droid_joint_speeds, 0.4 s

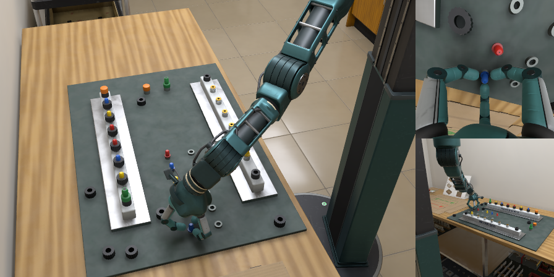R joints -51 48 33 -34 -56 -121, 486 420 881, 0 0 -100, -100 -9 0, 25, tips 0 -21 136, 18 10 137, -18 10 136. Torso joints 751. Base. Camera 468 1140 1804, -2 -75 -66, -100 3 0

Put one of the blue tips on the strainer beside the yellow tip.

[0.00, 0.00, 0.00, 0.00, 0.00, 0.00, 0.93, 0.000, 0.017, 0.003, -0.020, -0.011, 0.000, 0.017, -0.008, 0.000, 0.000, 0.000, 0.000, 0.000]
